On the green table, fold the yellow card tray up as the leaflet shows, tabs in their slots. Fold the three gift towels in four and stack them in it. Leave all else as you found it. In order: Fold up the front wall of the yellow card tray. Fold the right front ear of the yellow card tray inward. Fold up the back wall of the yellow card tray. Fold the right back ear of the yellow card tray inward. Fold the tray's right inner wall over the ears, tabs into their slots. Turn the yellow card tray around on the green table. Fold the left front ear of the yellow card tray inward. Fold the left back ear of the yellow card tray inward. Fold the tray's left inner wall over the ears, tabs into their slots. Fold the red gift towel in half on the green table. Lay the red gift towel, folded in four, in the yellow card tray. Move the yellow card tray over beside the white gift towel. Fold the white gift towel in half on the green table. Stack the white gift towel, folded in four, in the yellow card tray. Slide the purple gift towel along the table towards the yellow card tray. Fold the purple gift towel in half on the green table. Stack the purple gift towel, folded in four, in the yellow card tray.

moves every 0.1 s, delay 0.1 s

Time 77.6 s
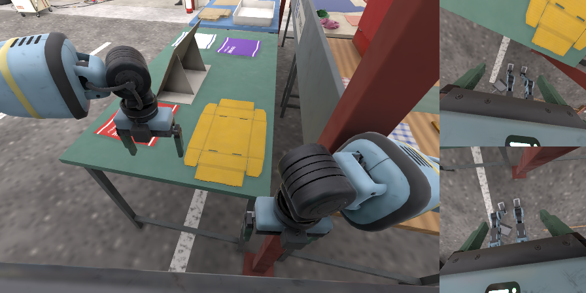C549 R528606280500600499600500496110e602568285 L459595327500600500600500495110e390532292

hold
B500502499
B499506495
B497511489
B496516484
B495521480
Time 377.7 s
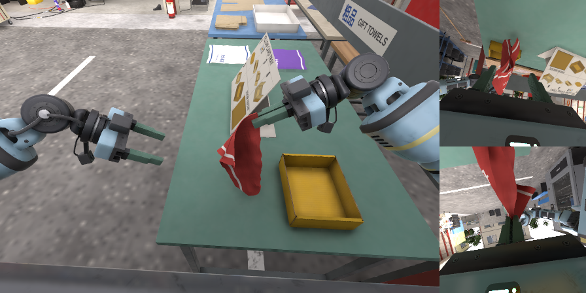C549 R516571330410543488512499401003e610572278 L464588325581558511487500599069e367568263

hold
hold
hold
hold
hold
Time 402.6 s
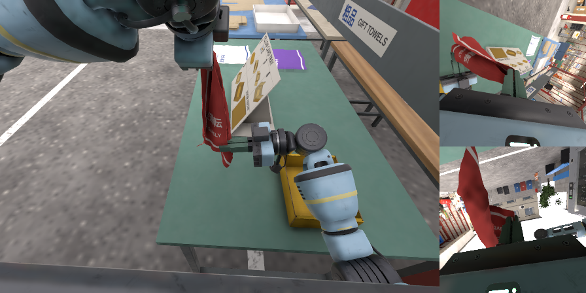C549 R499595333402519505495501400002e569613261 L491538342504566575503425566002e415523301

R519496496502501488500e516494505 L486507494494501499500e483496494
R519495496502500488500 L487507494493501499500
R519496495502500488500 L487509494493501499500
R518495496502501488500 L488507494494501499500
R517495495502501487500 L489509493494501499500
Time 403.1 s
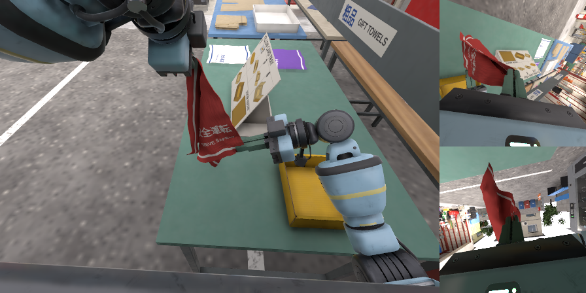C549 R510593331409541508494506400002e579610263 L484542339507574567503433574002e406523299

R515495495502501487500 L489510493494501499500
R514495495502501488500 L489510493494501499500
R513495495502501489500 L490510493493501499500
R512495495502500488500 L491510493493501499500
R510494494502500488500 L492511493494501499500
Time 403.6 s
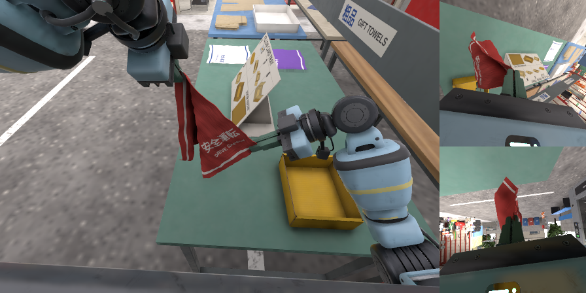C549 R518590328421560511495512401002e587604267 L478547335510581557503442582002e400527297

R509494495502501488500 L492511493494501500500
R507494494502502488500 L492512493494501500500
R506493495502502488500 L492513492494501499500
R506493494501502488500e509483512 L492514492493500499500
R506493494501502488500e515478512 L492514492493500499500
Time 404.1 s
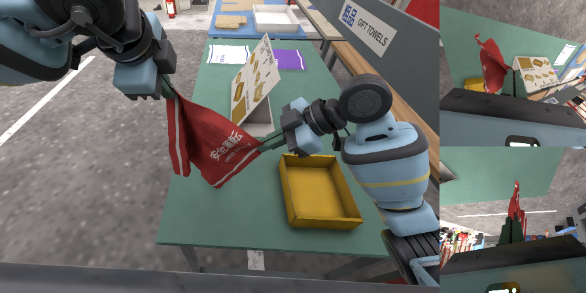C549 R522587325437576516495516401002e592598272 L474554331512587548504451587002e395531295

R506493494502502488500e516475512 L492515492494500500500
R505492494502503488500e514474512 L493515491494501500500
R505492494502503488500e513473513 L494516491494501499500
R506492494501502488500e511472513 L494516491494500499500
R505492494501502489500e508472512 L495517492494500500500
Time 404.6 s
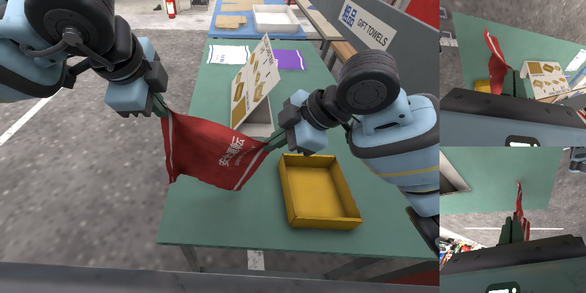C549 R525583322457588521495521402002e599584279 L470562326513592537504462592002e390535293

R505491494502502489500e506471512 L496515492495500500500
R505492494502502488500e504470512 L496516491495500499500
R504491494501502488500e502470512 L496517491495501499500
R504490493501503488500e500469512 L496516492495501499500
R504491494502503489500e499471511 L497516493495500500500
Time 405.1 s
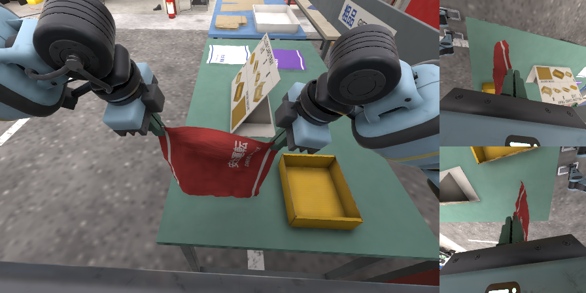C549 R528578319479594525496525403002e602568286 L467571322515595528504471596002e387540291

R503494497501501493500e499482506 L499509496497500500500
L500503498
R500500500500500500500
hold
hold
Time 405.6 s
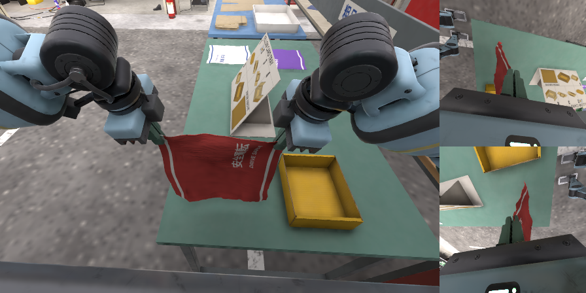C549 R529576318487596526496526404002e602560288 L467575320515596525504474597002e386542290

hold
hold
hold
hold
hold
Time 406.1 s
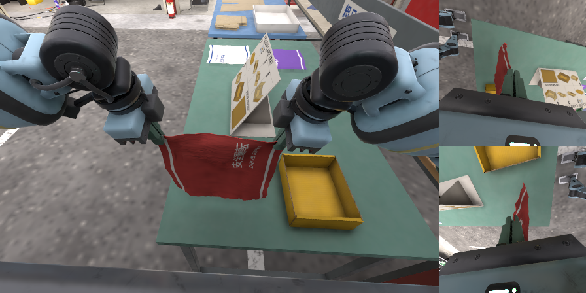C549 R529576318487596526496526404002e602560288 L467575320515596525504474597002e386542290

hold
hold
hold
hold
hold
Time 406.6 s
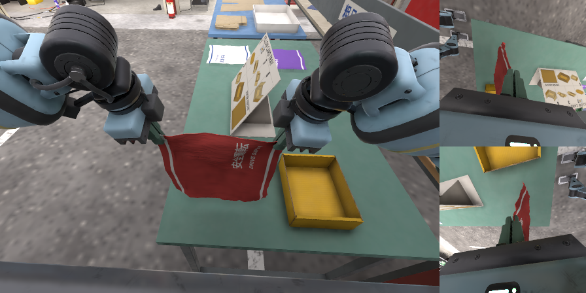C549 R529576318487596526496526404002e602560288 L467575320515596525504474597002e386542290

hold
hold
hold
hold
hold
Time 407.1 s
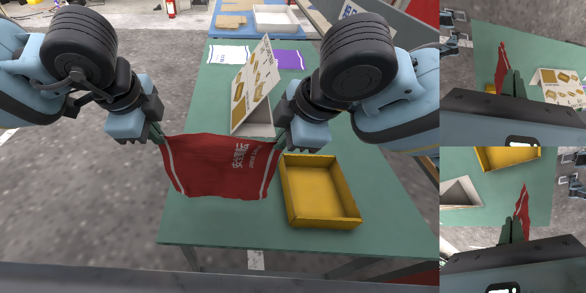C549 R529576318487596526496526404002e602560288 L467575320515596525504474597002e386542290

hold
hold
hold
hold
hold
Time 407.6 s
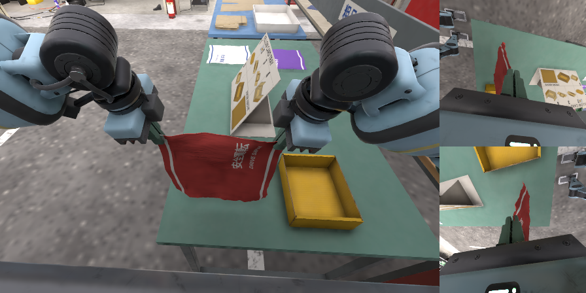C549 R529576318487596526496526404002e602560288 L467575320515596525504474597002e386542290

R500499508498500500500e502492501 L500499509498500500500
R501498517496500500500e502484503 L500498517496500500500
R501498521495500500500e502482503 L500498521495500500500
R501499520495500501500e500484503 L501499521495500500500
R501498520496500501500e497488504 L501499520495500500500
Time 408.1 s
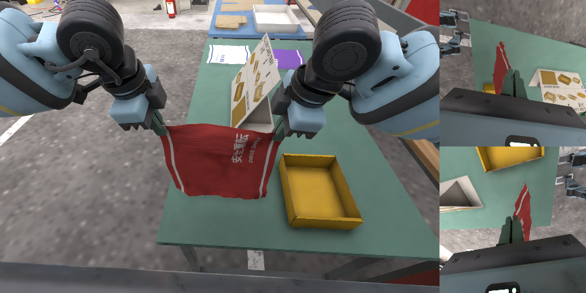C549 R529575325487597520496520402002e602555289 L467574327515597519504480598002e388542291

R501499520496500500500e494493505 L501500520496500500500
R501500520495500500500e493491505 L500500521496500501500
R500499520495500501500e494487504 L500500520495500501500
R501500521496500501500e493489504 L501500520496500500500
R501500520496500500500 L501500521496500500500
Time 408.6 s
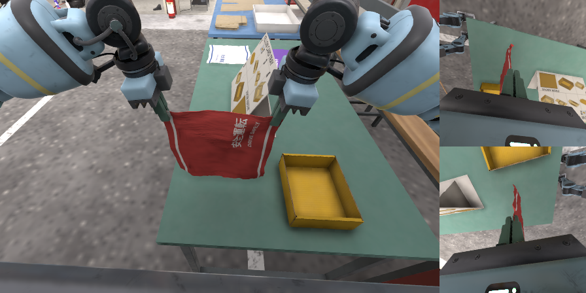C549 R530575336486598511495511401002e599549292 L467574338514599510504490599002e394542295

R501501520496500500500 L501501521496500500500
R501502521497500500500 L501502521496500500500
R501503520497500500500 L501502520497500500500
R501504519496500500500 L501503519497500500500
R501508517496500500500 L501508517497500501500
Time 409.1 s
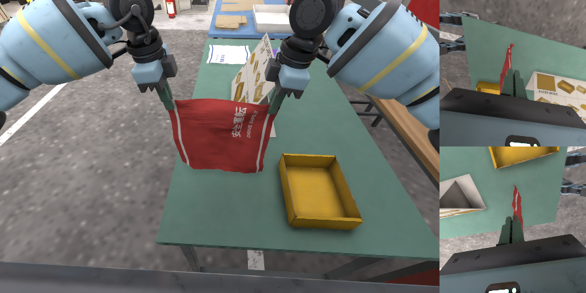C549 R530576347486599504495503400002e592547295 L468575350514599502504497600002e402541299

R500512512497500500500 L500512513497500501500
R500514500498500500500 L500514501498500500500
R499513488498500500500 L499514489498500500500
R499511481 L499512482498500500500
R499509480498500500500 L499509480498500500500
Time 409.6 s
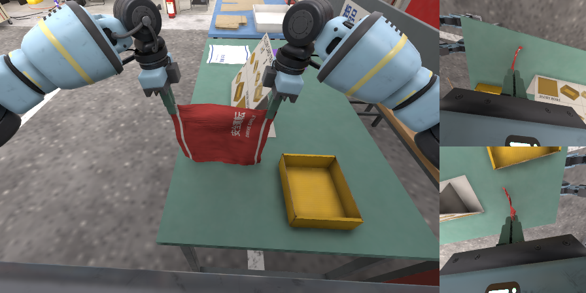C549 R530583348486599499495498400002e589549296 L468581351513599498504502600002e405543301

R500508480497500500500 L499507479497500500500
R499507479 L499508479
R499509479498500501500 L499508480498500500500
R499510480497500501500e510506495 L499509480497500500500
R499511481497500500500 L499511480497500500500
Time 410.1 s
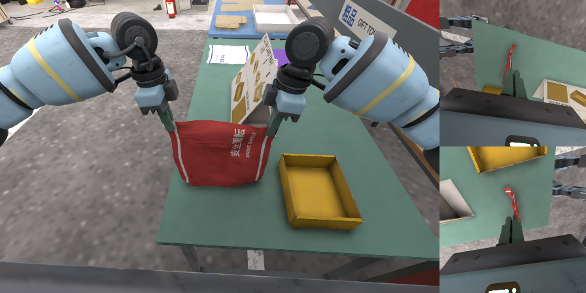C549 R530587336485599496495495400002e595554293 L467586340514599494504505600002e399547298

R499511482497500500500 L499512481497500500500
R499512482497500500500 L499512482497500500500
R499512483497500500500 L499513482497500500500
R499513483497500500500 L499513483497500500500
R499513483497500500500 L499513483497500500500
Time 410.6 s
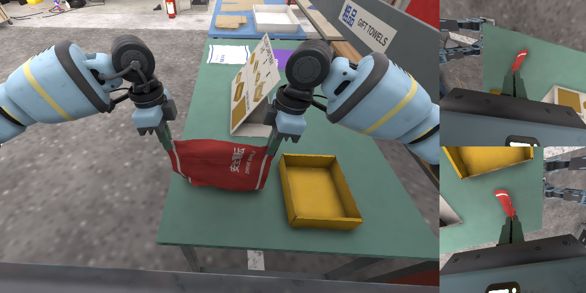C549 R529594326486599491495490401002e599558290 L467592329514598489505510599002e395551295

R499514484 L499514483497500500500
R499515484498500500500 L500514484
R500516484497500500500 L500515484498500500500
R500515485497500501500 L499515484497500500500
R499515485 L499516484497500500500
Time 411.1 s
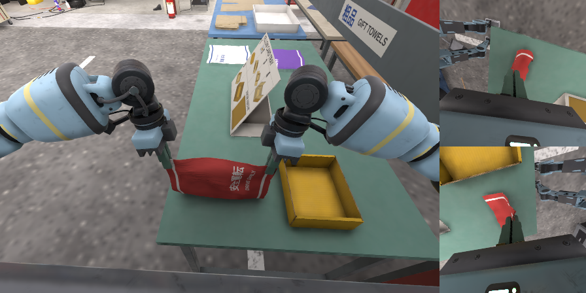C549 R529602317485598486495485401002e602563288 L467600320514598485504514599002e391556292

R499515485498500500500 L499515485498500501500
R499515484497500500500 L499515484497500501500
R499515484497500500500 L499515484497500500500e495504496
R499516484496500500500 L499516485497500500500
R499515485496500500500 L499515484496500500500
